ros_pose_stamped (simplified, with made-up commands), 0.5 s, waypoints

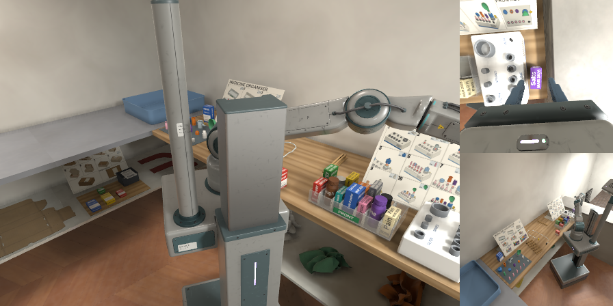R -357 -600 963, 12 -21 -97, -86 -51 1, 50. Base. Camera -677 177 1450, 86 -21 -46, -25 -97 -2
pose: {position: {x: -0.3571, y: -0.6003, z: 0.9633}, orientation: {x: 0.862, y: -0.493, z: 0.102, w: 0.062}}
gripper: {position: 0.0498}
base: {forward: 0.0000, left: 0.0000, turn_left: 0.000}

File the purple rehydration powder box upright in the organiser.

pose: {position: {x: -0.3537, y: -0.6015, z: 0.9177}, orientation: {x: 0.837, y: -0.534, z: 0.099, w: 0.066}}
base: {forward: -0.0002, left: -0.0001, turn_left: 0.000}
